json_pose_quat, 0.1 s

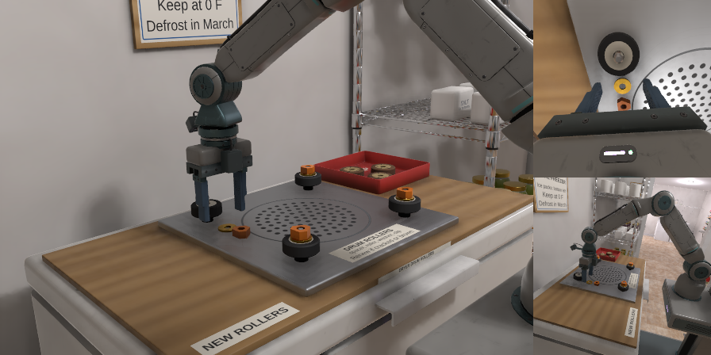R 617 132 62, 1 0 -100, 0 -100 0, 69. Camera -137 674 381, 73 -63 -27, -66 -75 -4
{"arm": {"position": [0.617, 0.132, 0.062], "rotation": [0.002, -1.000, 0.002, -0.005], "gripper": 0.069}}

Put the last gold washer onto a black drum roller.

{"arm": {"position": [0.606, 0.131, 0.062], "rotation": [0.002, -1.000, 0.002, -0.003]}}
